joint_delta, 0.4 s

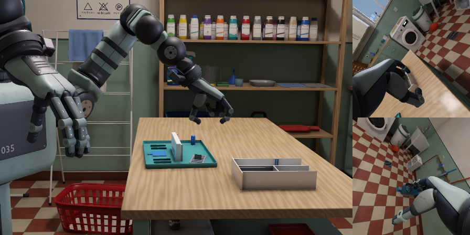R joints 156 37 53 99 67 -20 -31, 510 -224 282, 0 0 -100, 100 0 0, 81, tips 13 -10 103, 18 89 104, 3 90 105, -11 90 102. L joints 160 35 41 115 74 -10 7, 474 289 216, 1 0 -100, -82 -57 -1, 30, tips 13 -9 93, 13 -67 92, 5 -37 62, -8 -34 55. Torso joints 632. Base. Camera 936 -590 419, -53 83 -19, 84 54 1

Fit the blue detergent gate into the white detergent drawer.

R501500500499500499499500 L524324376469483364765490t500491497i501507499m500500500r500500500 B500500500
